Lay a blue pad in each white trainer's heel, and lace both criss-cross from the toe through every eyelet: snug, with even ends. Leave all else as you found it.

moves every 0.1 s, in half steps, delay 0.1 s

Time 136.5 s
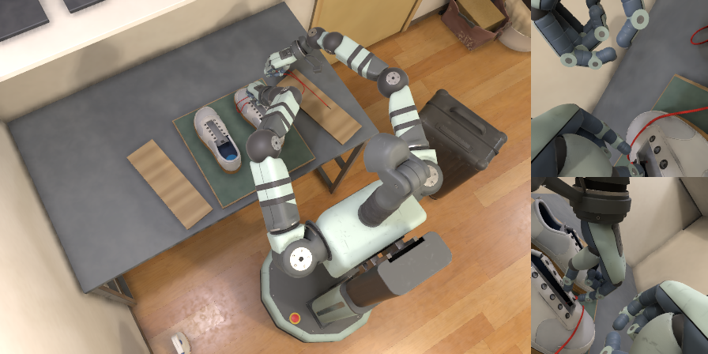C569 R529835466472595488408469475000t515531590i516548592m506536563r492534556e616786431 L516846449484599499550507414006t512474604i513448606m505463562r492466556e518771370

L500496497
L498486499500502497500
L494476498499504494500
L486478499497508487500
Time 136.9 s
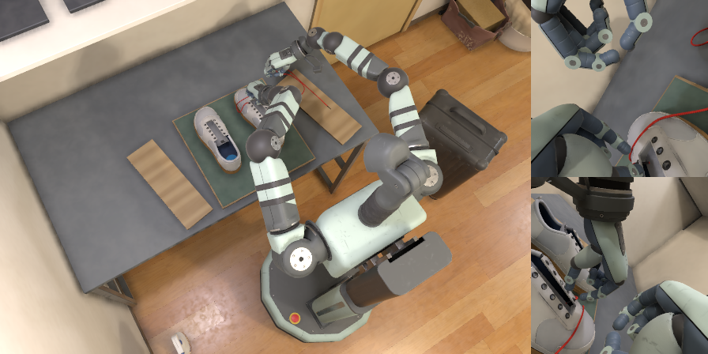C569 R529835466472595488408469475000t515531590i516548592m506536563r492534556e616786431 L516844450486599499549506413006t512474604i513448606m505463562r492466556e518770369

L478490498497516479500
L472498500496520473500
L469502500496522471500
L470502501494524469500
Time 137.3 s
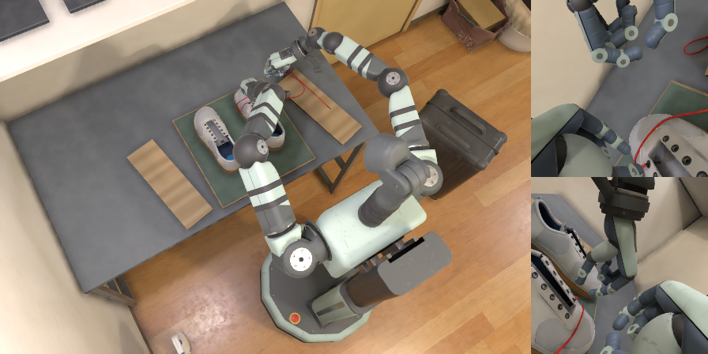C569 R529835466472595488408469475000t515531590i516548592m506536563r492534556e616786431 L512842450500600497539497408006t512474604i513448606m505463562r492466556e510769365

L473502501496524471500
L473502501496524471500
L473502501495522472500
L473504501495522472500
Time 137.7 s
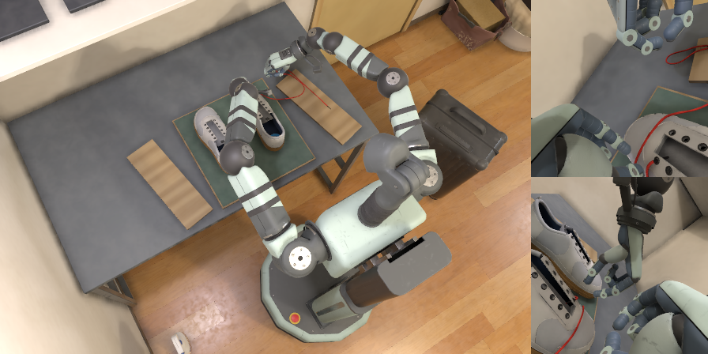C569 R529835466472595488408469475000t515531590i516548592m506536563r492534556e616786431 L507843451520598491520487403006t512474604i513448606m505463562r492466556e501773362

L476504501496520473500
L480502499497516479500
L488500498497510487500
L498498496499504494500
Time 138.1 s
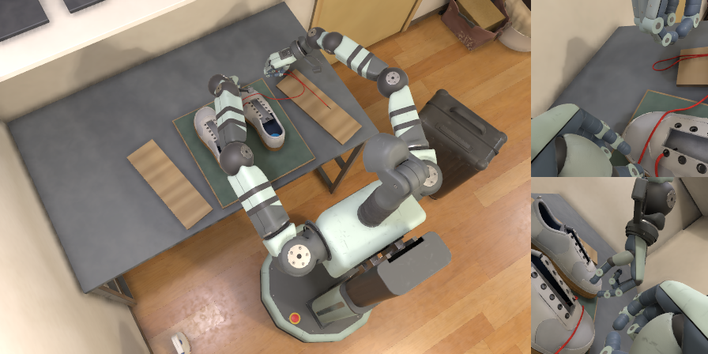C569 R529835466472595488408469475000t515531590i516548592m506536563r492534556e616786431 L502843451534593485505482402006t512474604i513448606m505463562r492466556e501781365

hold
L501498496
L501500496500500500500
hold
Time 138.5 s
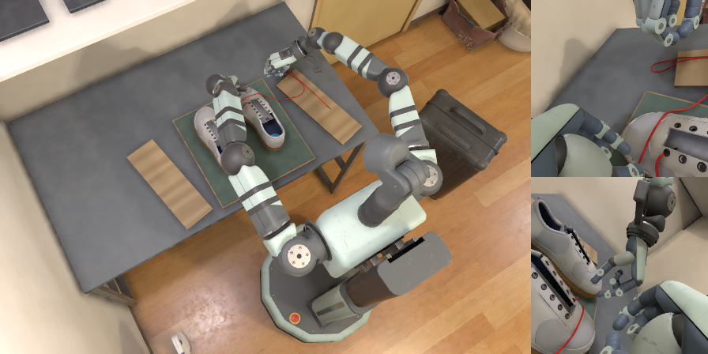C569 R529835466472595488408469475000t515531590i516548592m506536563r492534556e616786431 L502843451535592484504482402006t512474604i513448606m505463562r492466556e502782365

hold
L501498496t500504501i500495501
Lt500515502i499483502
Lt500527501i499471500
Lt500531498i500470497
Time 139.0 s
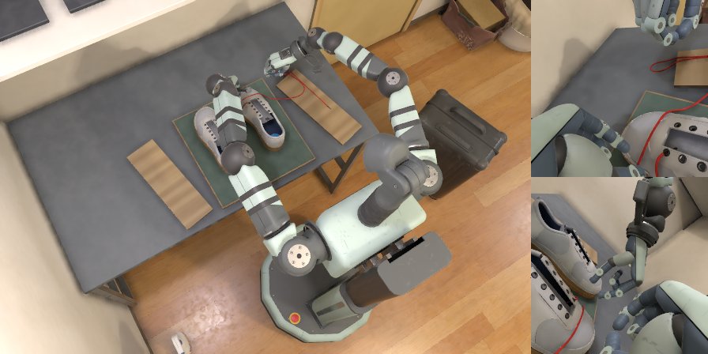C569 R529835466472595488408469475000t515531590i516548592m506536563r492534556e616786431 L502843451535592484503482402013t512478605i512442607m505463562r492466556e502783366

Lt500524497i501479496
hold
hold
hold
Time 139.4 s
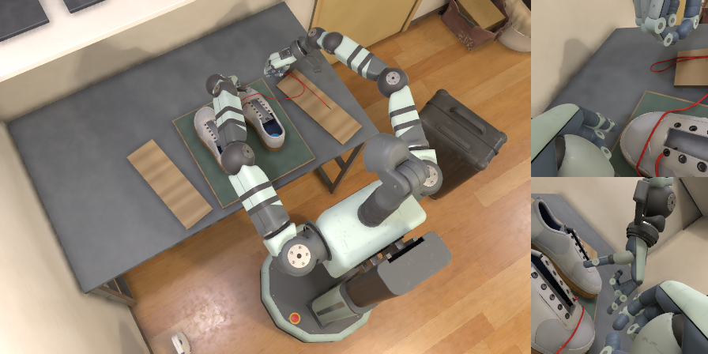C569 R529835466472595488408469475000t515531590i516548592m506536563r492534556e616786431 L502843451535592484504482402059t512509604i513412604m505463562r492466556e502783366

L501500496t500495501i500502500
L502502494t501492500i500505501
L505506494t501489496i500508501
L505510494t500488490i500509496
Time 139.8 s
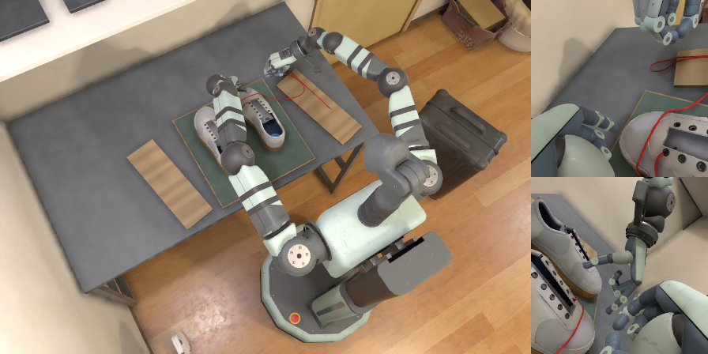C569 R529835466472595488408469475000t515531590i516548592m506536563r492534556e616786431 L502844451535592484504482402053t513504604i513415604m505463562r492466556e502783366

L505510494t500489488i500510492
L505508494t500489490i500510488
L505506494t500490494i500509490
L504506495t501490497i501509494
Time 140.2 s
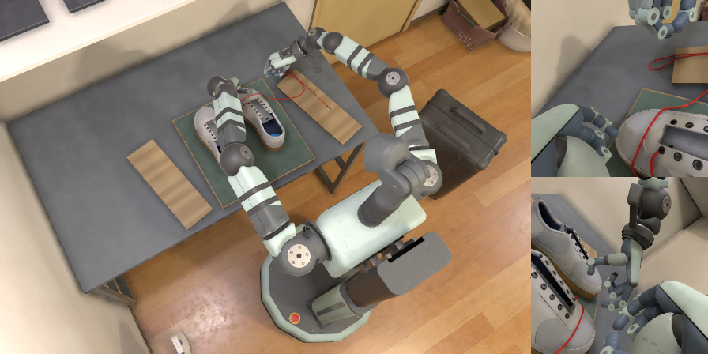C569 R529835466472595488408469475000t515531590i516548592m506536563r492534556e616786431 L503846451535592484504482402031t513490592i513429595m505463562r492466556e501783365

L504504495t501490499i501510498
L504502495t501490500i501510500
L502502494i501511500
L502502494i500505500
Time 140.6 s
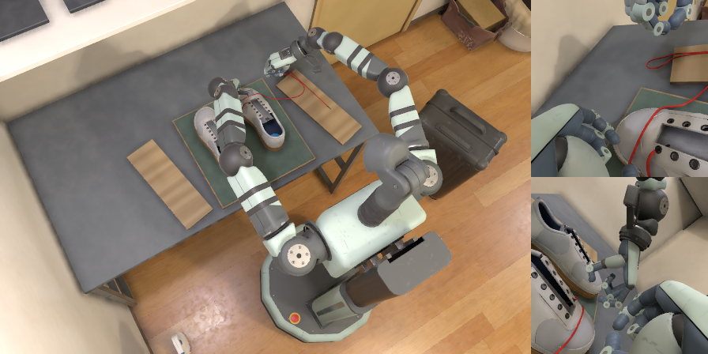C569 R529835466472595488408469475000t515531590i516548592m506536563r492534556e616786431 L504847451535592484503482402013t514478590i514441592m505463562r492466556e501784365

L502504494t500497500i500505500
Lt499505500i500503499r500500499
L503504497t500505500i500501500r500501500
L504504495t500501500i500501500
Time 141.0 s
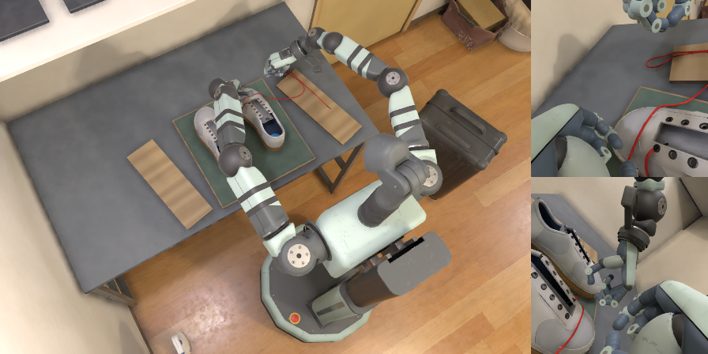C569 R529835466472595488408469475000t515531590i516548592m506536563r492534556e616786431 L504848451535592484504482402009t514477590i515446591m505464562r492466555e500784365

Lt501497500
L502502494t500496500
Lt500499499i500503499r500500499
L502504494t500499500i500501500r500499500
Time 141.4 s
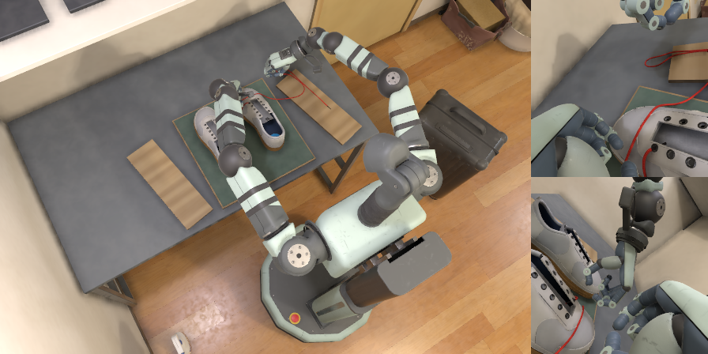C569 R529835466472595488408469475000t515531590i516548592m506536563r492534556e616786431 L504848450535592484504482402008t514476591i515447592m505464562r492467556e500784365

L501502496
Lt500497499i500503499m500500498r500499498
Lt500499500i500499500m500500501r500501500
Li500499500m500500501r500501500
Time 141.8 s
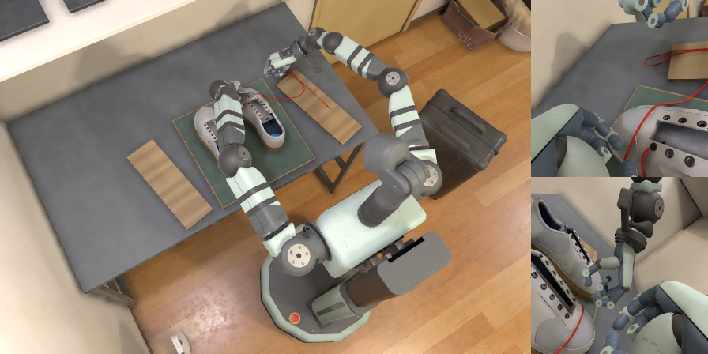C569 R529835466472595488408469475000t515531590i516548592m506536563r492534556e616786431 L505849450535592484504482402005t514474590i515449591m505464561r492466555e500784365

hold
hold
hold
L502498494
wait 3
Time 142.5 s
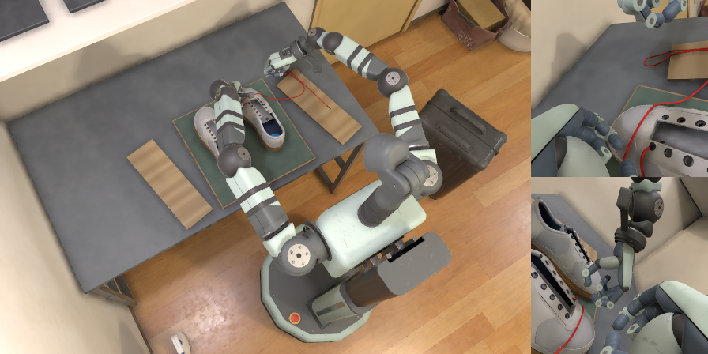C569 R529835466472595488408469475000t515531590i516548592m506536563r492534556e616786431 L505849450535592484504482402006t514474590i515447591m505464563r492467555e499784364

L501500496500496497500
L504502495501490493500
L505508494503482487500
L505512491503474484500
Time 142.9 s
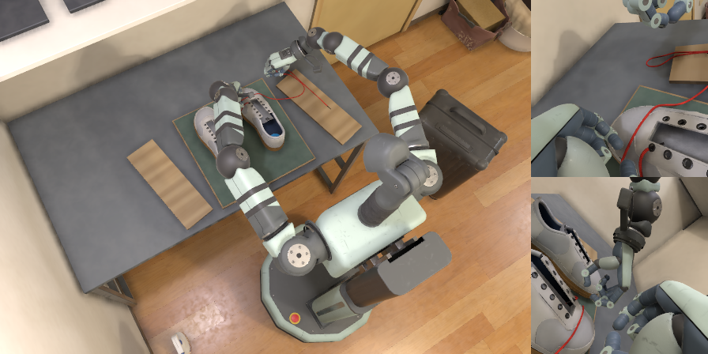C569 R529835466472595488408469475000t515531590i516548592m506536563r492534556e616786431 L505849450538591485506482402006t514474590i515447591m505464563r492467555e499784364

L505512491503474484500
L506510492503476484500e480526486
L507510495502484488500
L507512495
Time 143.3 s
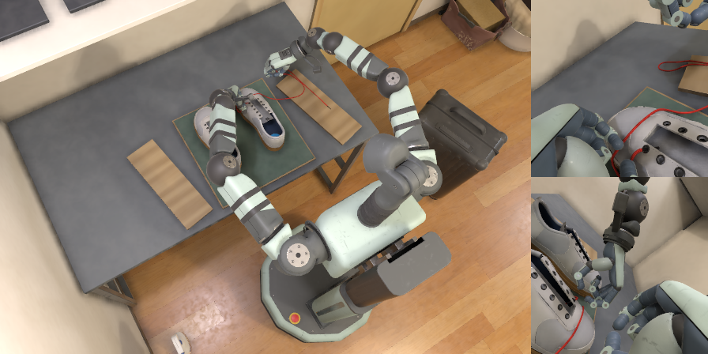C569 R529835466472595488408469475000t515531590i516548592m506536563r492534556e616786431 L506852449551586495523481404006t514474590i515447591m505464563r492467555e492787359

L510510498
L508510496
L505506497
hold
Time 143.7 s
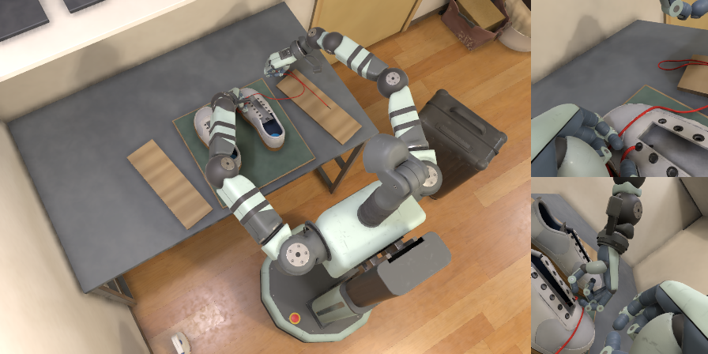C569 R529835466472595488408469475000t515531590i516548592m506536563r492534556e616786431 L508854449552585496524481405006t514474590i515447591m505464563r492467555e491789359

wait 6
L503500497
hold
Li499500501
hold
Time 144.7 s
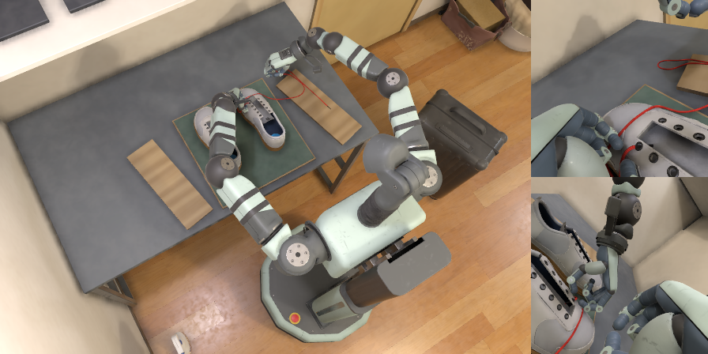C569 R529835466472595488408469475000t515531590i516548592m506536563r492534556e616786431 L508855449552585496524481405006t514474590i515447591m505464563r492467555e491789359

hold
hold
Li499499500
hold
hold
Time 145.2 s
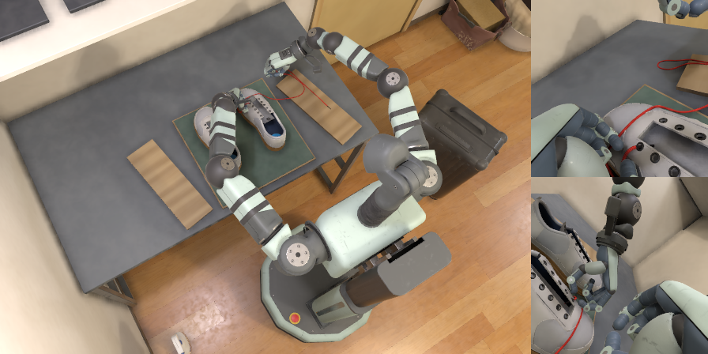C569 R529835466472595488408469475000t515531590i516548592m506536563r492534556e616786431 L508855449552585496524481405006t514474590i515448592m505464563r492467555e491789359

Li499499501
hold
Lt500499500i500500501
Lt500496500i500504500
Li500505500
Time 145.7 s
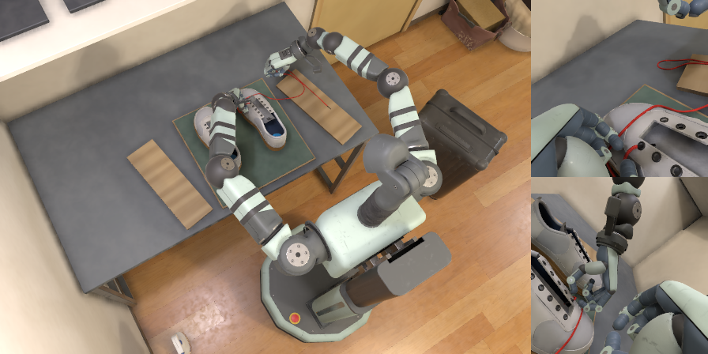C569 R529835466472595488408469475000t515531590i516548592m506536563r492534556e616786431 L508855449552585496524481405005t514474590i515448592m505464563r492467555e491789359

Lt500496500i501506500
L503500497t500497500i501506500
Li501506499
Lt500497500i501506499
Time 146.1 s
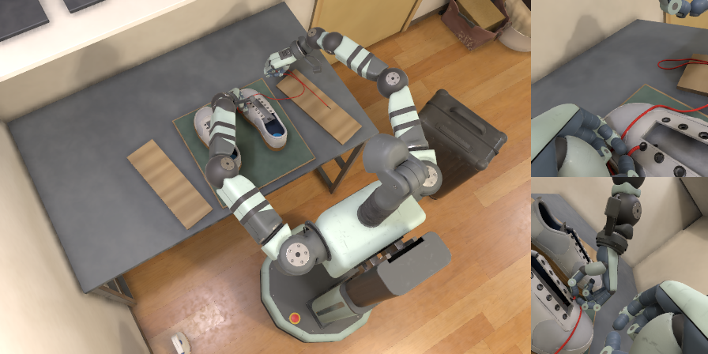C569 R529835466472595488408469475000t515531590i516548592m506536563r492534556e616786431 L508855449552585496524481405000t514469591i516454592m505464563r492467555e491790359

Lt500497500i500505499
Lt500496500i500505499
Lt500495500
Lt500497500i500501499
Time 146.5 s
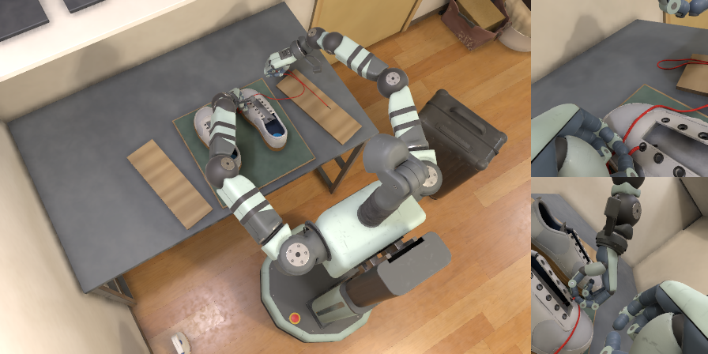C569 R529835466472595488408469475000t515531590i516548592m506536563r492534556e616786431 L508855449552585496524481405000t514468591i516458593m505464563r492467555e491790359

Lt501497498i501504497m500500499
Lt501494496i501507495m500500498r500499498
Lt501492495i502509494m500500497r500500497
Lm500500497
Lm500500497r500500498
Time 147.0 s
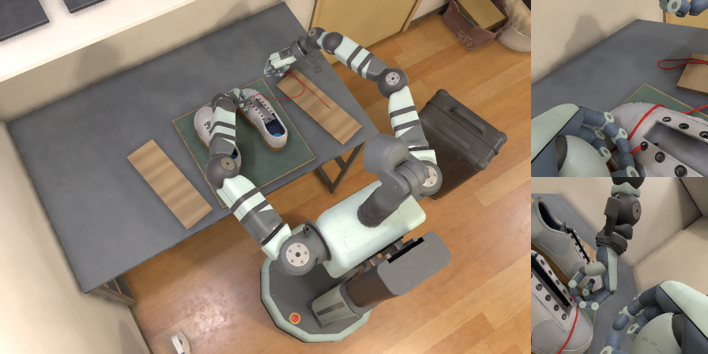C569 R529835466472595488408469475000t515531590i516548592m506536563r492534556e616786431 L508855449552585496524481405000t515467591i519458593m505464561r492466554e491790359

Lm500500497r500500498
Lr500500498
Lm500500497r500500498
Lr500500498
Lm500500498r500499498
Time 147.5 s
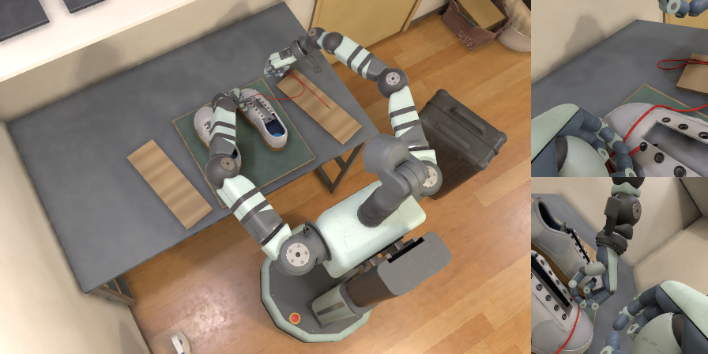C569 R529835466472595488408469475000t515531590i516548592m506536563r492534556e616786431 L508855449552585496524481405000t513467591i516458593m505463557r492466550e491790359

L500496497m500500498r500499498
L500494497
L500492497m500499498r500499499
L501490498r500499499
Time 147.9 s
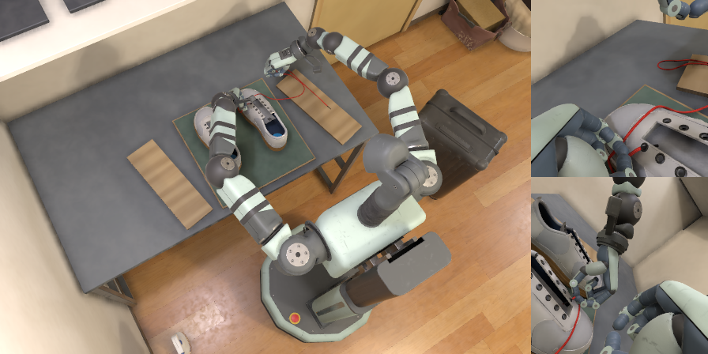C569 R529835466472595488408469475000t515531590i516548592m506536563r492534556e616786431 L508854449552585496524481405000t513467591i516458593m505463554r492465548e491789359

hold
Lr500499499
hold
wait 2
L503498497503502503500
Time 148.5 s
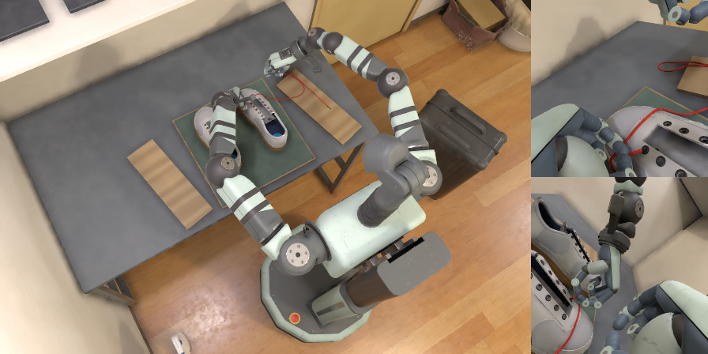C569 R529835466472595488408469475000t515531590i516548592m506536563r492534556e616786431 L508853450552585496524481405000t513467591i516458593m505462553r492464547e491789359

L503498497506506505500
L501496498512512507500
L500496500517518511500
L501498498521520515500
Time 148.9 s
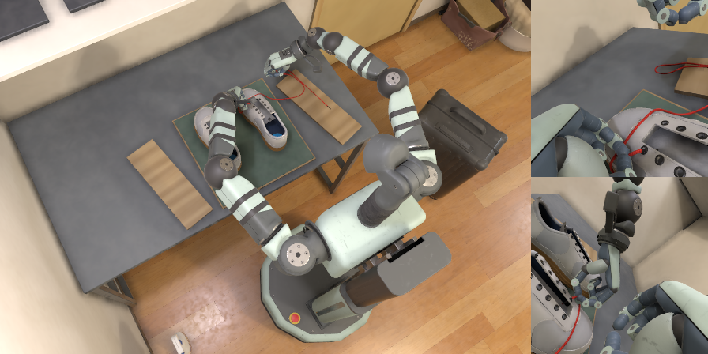C569 R529835466472595488408469475000t515531590i516548592m506536563r492534556e616786431 L508853450548588498519488403000t513467591i516458593m505462553r492464547e490789358

L503498500523522516500
L503496500521522515500
L503496500520524517500
L501496498522524518500
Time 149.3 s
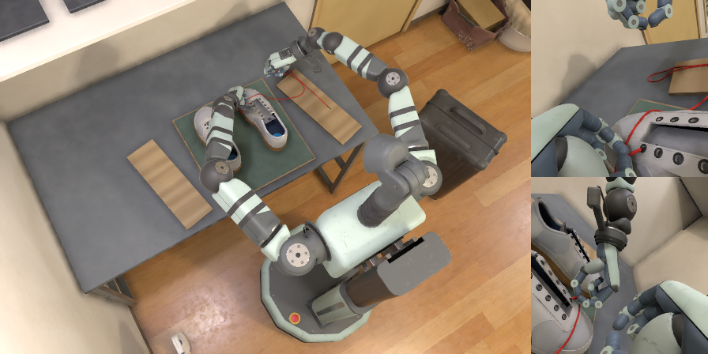C569 R529835466472595488408469475000t515531590i516548592m506536563r492534556e616786431 L508853451538592505503505400000t513467591i516458593m505462553r492464547e488788355

L500496500523524516500
R502500488501504498500 L503496500521522515500
R501500480500510497500 L503500500521522515500
R502498466499520494500 L503498500521522515500
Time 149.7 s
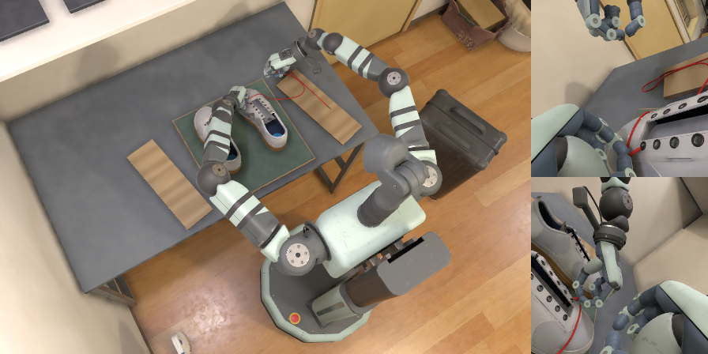C569 R529836465472595489408470476000t515531590i516548592m506536563r492534556e616786431 L508853451529595515485519403000t513467591i516458593m505462553r492464547e486789353

R503498453499528494500 L501498498520520514500
R502500444499534492500 L501498498514516511500
R502502442499536492500 L503498497508510506500
R500500440499536492500
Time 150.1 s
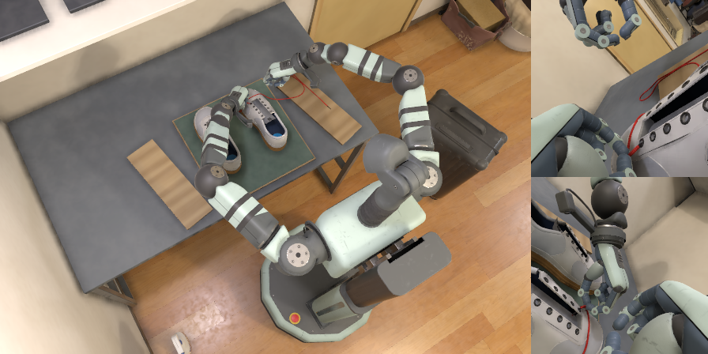C569 R529836455475597493403475496000t515531590i516548592m506536563r492534556e627784432 L508853452523595523471529409000t513467591i516458593m505462553r492464547e484789352

R502500442499536492500e513494500 L500500497502502501500
R502498442499536492500 Le499514502
R502500442499536492500
R500502440499536492500
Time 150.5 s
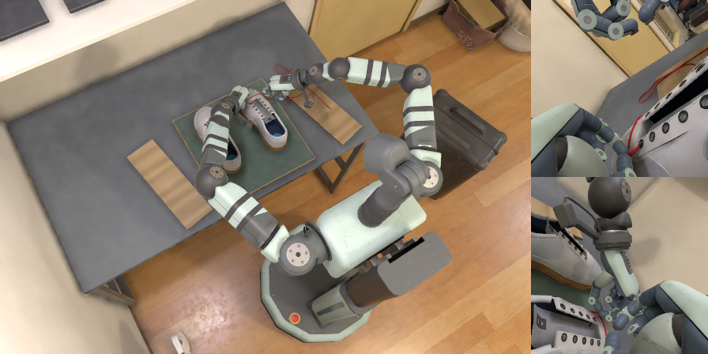C569 R529836444480598498404480522000t515531590i516548592m506536563r492534556e631782432 L508853452522595524469530410000t513467591i516458593m505462553r492464547e484790352

R499502442499534492500
R499514448499532492500
R500528456501528493500 L501498498
R502544473501518496500
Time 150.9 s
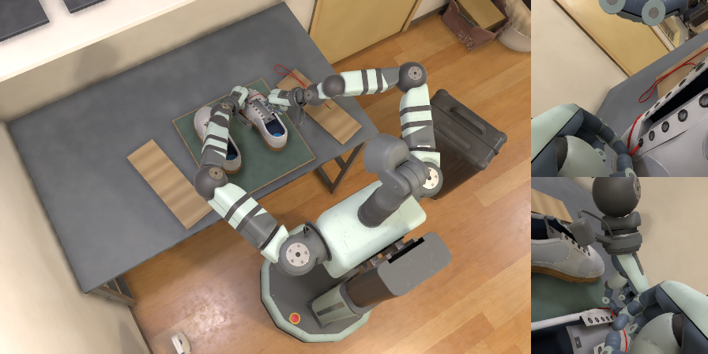C569 R529837434485599501410485542000t515531590i516548592m506536563r492534556e626777430 L508853452522595524469530410000t513467591i516458593m505462553r492464547e484791352

R503550487
R506544492e496534507
R506532492
R505522491 L505496497
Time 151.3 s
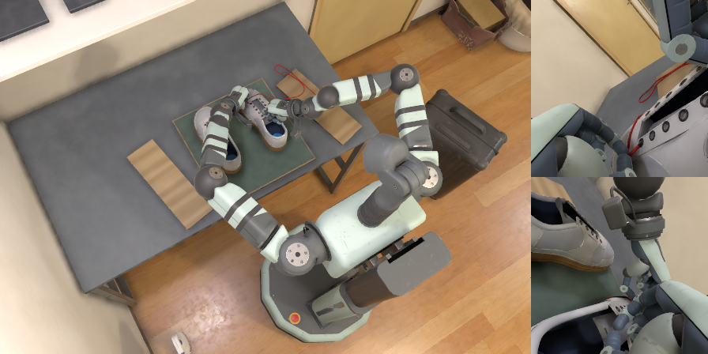C569 R530848430487599503414487549000t515531590i516548592m506536563r492534556e622781431 L508853452522595524469530410000t513467591i516458593m505462553r492464547e484791352

R505518491 L509496495
R502510494 L512498495
R503504497 L512498495
hold
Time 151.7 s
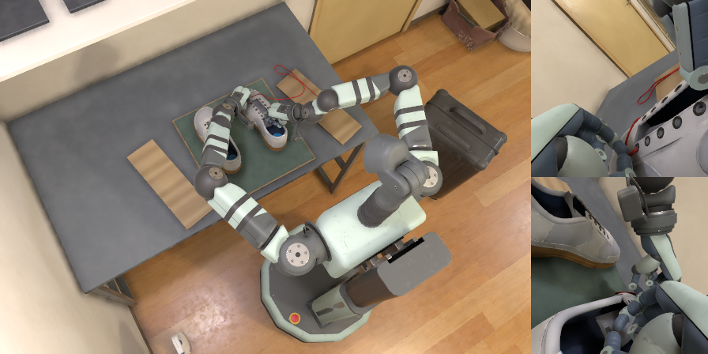C569 R530851429487599503414487549000t515531590i516548592m506536563r492534556e622783431 L510853451522595524469530410000t513467591i516458593m505462553r492464547e484790352

R501498498
R499488502 L501498498
R498476506
R496464507
